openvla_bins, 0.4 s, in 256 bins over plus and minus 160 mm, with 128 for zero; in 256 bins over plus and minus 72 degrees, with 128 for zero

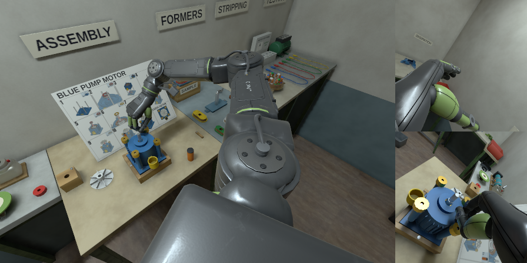R -207 -11 659, -7 74 67, -71 43 -55, 0, tips 33 67 105, 21 55 122, 5 53 121, -10 43 56, -22 42 51. L -515 158 -138, -75 -35 56, 66 -29 70, 96, tips 15 12 123, 21 -106 124, 4 -106 125, -13 -107 122, -28 -104 102. Base. Head -65 45. Camera 1424, 0 -70 -71

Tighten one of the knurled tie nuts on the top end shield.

128 127 127 128 128 128 1 130 127 129 128 133 131 129 131 130 128 128 128 128 128 128 128 128 128 128 128 128 255 128 128 128 128 128 128 128 128 128 128 128 128 128 128 128 128 128 128 128 128
